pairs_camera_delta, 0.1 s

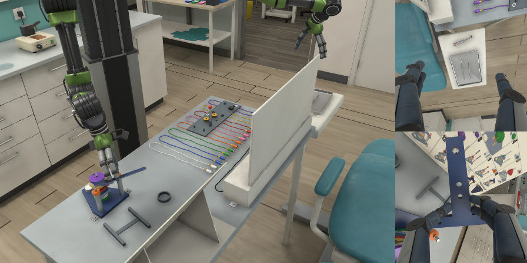R -263 141 1095, 34 93 -16, 0 -17 -99, 31, tips 0 -24 145, 12 23 146, -12 24 146. L 522 -377 1614, 2 83 56, -63 -42 65, 126, tips 0 75 145, 12 -74 147, -12 -74 147. Base. Camera 909, -3 -83 -55

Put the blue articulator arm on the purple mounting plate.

R: position x=-9 y=-15 z=+2 rotation rx=-8.4 ry=-17.3 rz=+3.0 grip=-14 thumb thumb_x=+0 thumb_y=+21 thumb_z=-7 index index_x=+0 index_y=-16 index_z=-5 middle middle_x=+0 middle_y=-19 middle_z=-7 | L: position x=+0 y=+0 z=+0 | base forward=+0 left=+0 turn_left=+0.0
